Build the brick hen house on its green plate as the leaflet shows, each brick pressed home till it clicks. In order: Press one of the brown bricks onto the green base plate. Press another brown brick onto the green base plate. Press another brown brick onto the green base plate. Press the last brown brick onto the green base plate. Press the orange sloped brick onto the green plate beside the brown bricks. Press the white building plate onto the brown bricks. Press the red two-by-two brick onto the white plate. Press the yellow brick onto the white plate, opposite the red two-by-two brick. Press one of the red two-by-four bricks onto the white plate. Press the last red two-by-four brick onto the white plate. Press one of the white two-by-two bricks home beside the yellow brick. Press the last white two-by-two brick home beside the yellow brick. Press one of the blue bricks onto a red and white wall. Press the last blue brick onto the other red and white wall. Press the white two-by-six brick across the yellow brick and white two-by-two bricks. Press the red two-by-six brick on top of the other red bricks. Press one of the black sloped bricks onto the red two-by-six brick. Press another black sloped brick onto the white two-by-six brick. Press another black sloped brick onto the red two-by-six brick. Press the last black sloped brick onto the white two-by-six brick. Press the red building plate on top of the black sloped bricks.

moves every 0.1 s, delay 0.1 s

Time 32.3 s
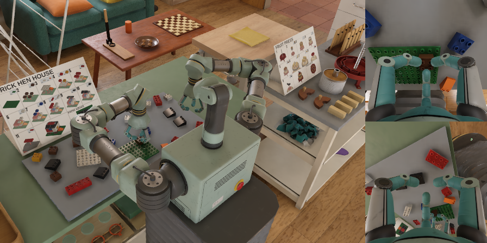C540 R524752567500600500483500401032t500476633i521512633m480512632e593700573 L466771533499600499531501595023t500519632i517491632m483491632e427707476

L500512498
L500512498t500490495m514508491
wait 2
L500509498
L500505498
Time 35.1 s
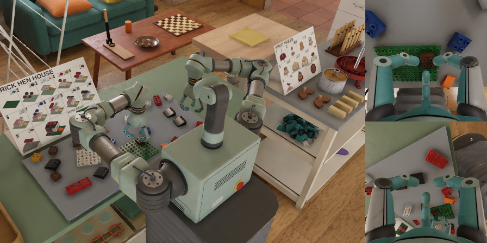C540 R523752568500600500483500401032t500476633i521512633m480512632e593700573 L464767533499600499532501595032t500524633i521488632m479488632e426705475

L445484494501508500500
L436488493501509500500
L432492492501509500500
L432495492500509500500
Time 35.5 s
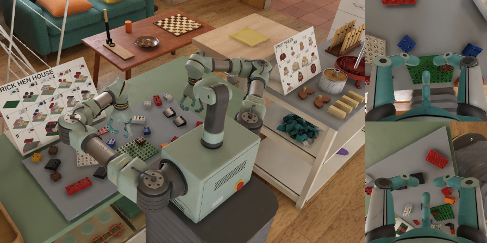C540 R523752567500600500483500401032t500476633i521512633m480512632e593700573 L445761532499600500541501591032t500524633i521488632m479488632e420700468

L432497493500509500500
L432498493500509500500
L432501493500509500500
L435503492500509500500
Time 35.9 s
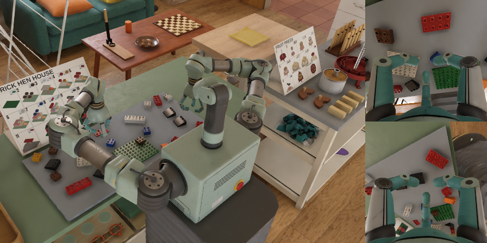C540 R523752567500600500483500401032t500476633i521512633m480512632e593700573 L421761529500600499551501586032t500524633i521488632m479488632e414697460

L441506493501508500500
L452507494501507500500
L464510495501506501500
L477509497
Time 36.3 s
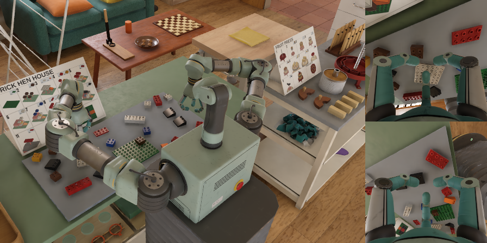C540 R523752567500600500483500401032t500476633i521512633m480512632e593700573 L400764527501600500559500581032t500524633i521488632m479488632e413699458

L487507498500503501500
L495504498
hold
hold
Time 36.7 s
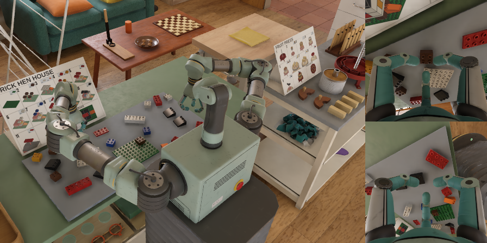C540 R523752567500600500483500401032t500476633i521512633m480512632e593700573 L397766527500600500561500579032t500524633i521488632m479488632e413700458

hold
L500505498
L501511498
L501515498
L501512499
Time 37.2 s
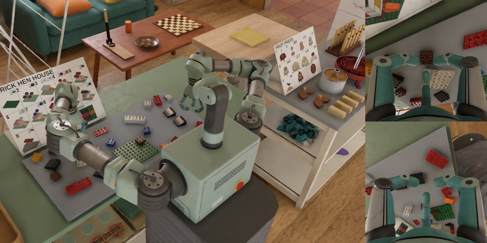C540 R523752567500600500483500401032t500476633i521512633m480512632e593700573 L397769527500600500561500579032t500524633i521488632m479488632e413702458

L500508499
hold
L501502498
hold
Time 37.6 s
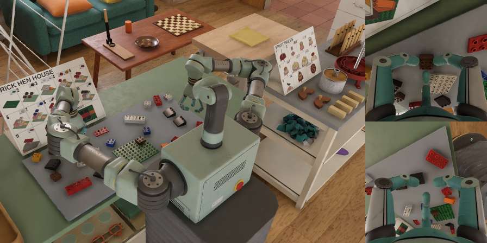C540 R523752567500600500483500401032t500476633i521512633m480512632e593700573 L397772527500600500561500579032t500524633i521488632m479488632e413704459

hold
hold
Lt500495500i497502501m503502501
Li496502501m504502501
Lt500495500i496502500m504502500
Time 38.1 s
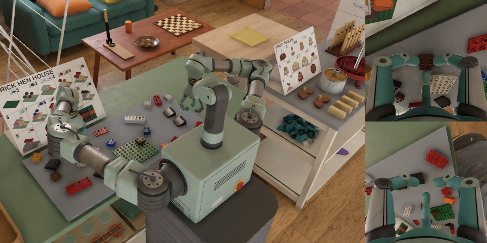C540 R523752567500600500483500401032t500476633i521512633m480512632e593700573 L397772527500600500561500579031t500523633i520488632m480488632e413704459

Lt500496500i495503500m505503500
Li495503500m505503500
Lt500500499i497502498m503502498
Lt500496496i492505494m509505493
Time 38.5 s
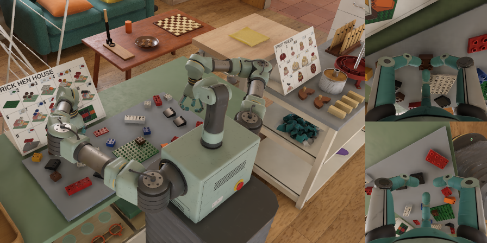C540 R523752567500600500483500401032t500476633i521512633m480512632e593700573 L397772527500600500561500579023t500519633i517490634m483490634e413704458

Lt500492493i487507489m514508488
Lt500490493i486507489m515508488
Lt500490494i486507490
hold
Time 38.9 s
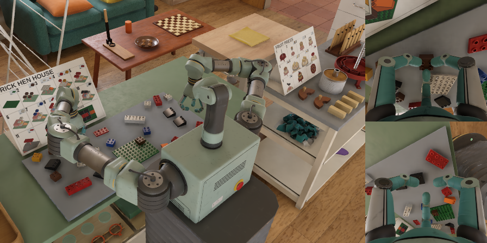C540 R523752567500600500483500401032t500476633i521512633m480512632e593700573 L397772527500600500561500579022t500519632i516491632m483491633e413704458

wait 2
L500497498
L500495498
L501488498
L504481498501499500500e500494501
L514474497501497500500e498490497
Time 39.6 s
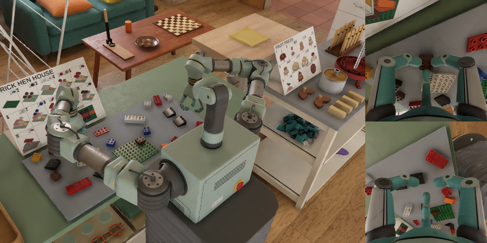C540 R523752568500600500483500401032t500476633i521512633m480512632e593700573 L397770527500600500561500579022t500519632i516491632m483491633e413703458

L528472496500494500500
L546473494500491500500
L560478493500489500500
L567485492500489499500
